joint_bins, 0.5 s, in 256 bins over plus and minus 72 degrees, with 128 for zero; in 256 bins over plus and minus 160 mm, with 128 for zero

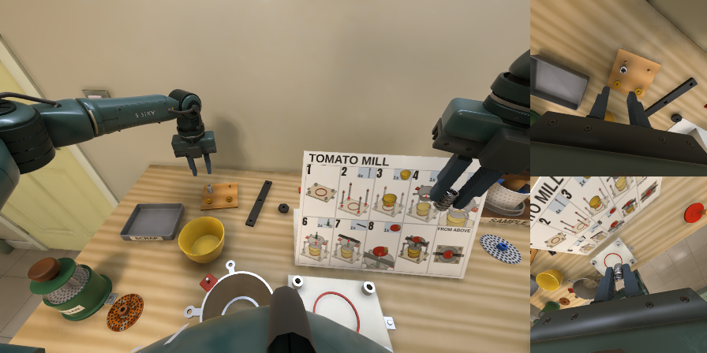R joints 124 61 -96 124 -63 100 -90, 332 -233 334, 0 0 -100, -42 -91 0, 17. L joints 94 32 -107 64 -80 78 -131, 583 244 131, -1 0 -100, 31 -95 -1, 32. Torso joints 493. Base. Head 5 42. Camera 113 7 547, 74 6 -67, 9 -100 0

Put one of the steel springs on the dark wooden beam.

128 128 128 128 128 128 128 31 118 119 129 108 128 123 116 74 128 128 128 128 128 128
